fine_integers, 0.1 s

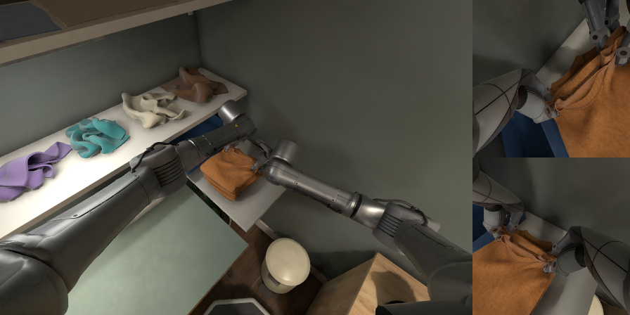R 650 -116 951, 2 55 -83, 83 -48 -29, 0, tips 16 39 136, 26 56 136, 6 56 137, -11 51 132. L 755 -11 953, -8 45 -89, -68 63 38, 3, tips 16 -36 136, 25 -55 136, 7 -56 137, -11 -52 132. Base. Camera 134 -6 1623, 64 -4 -76, -6 -100 0
65036,-11566,95092,-23107,-12126,-3919,25,1650,3941,13639,2587,5559,13619,593,5613,13745,-1147,5148,13159,75485,-1091,95334,-11134,27412,6998,316,1602,-3601,13562,2454,-5466,13586,684,-5607,13688,-1144,-5174,13159,0,0,0

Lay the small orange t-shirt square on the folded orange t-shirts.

65620,-12292,95673,-23110,-12130,-3919,1215,1450,3141,13439,2587,7159,13719,693,7013,13745,-1147,7348,13259,76147,-1795,95850,-11051,27429,6649,1508,1502,-3001,13362,2554,-7166,13686,684,-7307,13688,-1144,-7074,13259,10,-6,-1
